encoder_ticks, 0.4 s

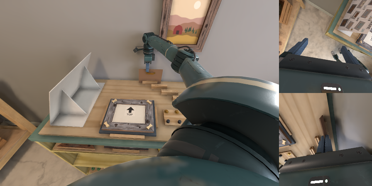R joints 78 54 -65 39 73 -93 -59, 527 -577 137, 1 -1 -100, 67 -75 1, 2. L joints 112 35 -79 59 96 -99 -6, 596 253 415, 29 -19 -94, -56 -83 -1, 110. Torso joints 447. Base. Head -45 42. Camera 88 -59 522, 52 -53 -67, -71 -71 0
2935,2664,1306,2497,2883,987,1382,2,3321,2451,1144,2724,3146,922,1976,110,447,0,0,2048,1535,2527

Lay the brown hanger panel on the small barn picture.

2974,2706,1324,2606,2884,899,1442,0,3321,2451,1144,2726,3146,922,1977,110,447,0,0,2048,1537,2527
